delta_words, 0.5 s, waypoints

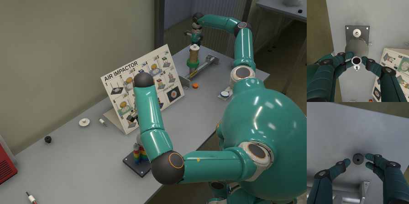R 268 918 1479, -1 100 -1, 50 1 87, 35, tips 0 -26 145, 12 26 147, -12 26 147. L -31 771 679, 1 100 1, -71 0 70, 15, tips 0 15 145, 12 -18 146, -12 -16 146. Base. Camera 957, 0 68 73, 100 0 0

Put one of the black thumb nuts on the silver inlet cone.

R down 10 tipaway 0 close 28t500509500i500489500m500490500 L down 1 tipaway 0 close 15t500486494i500512496m500511496 B500500500
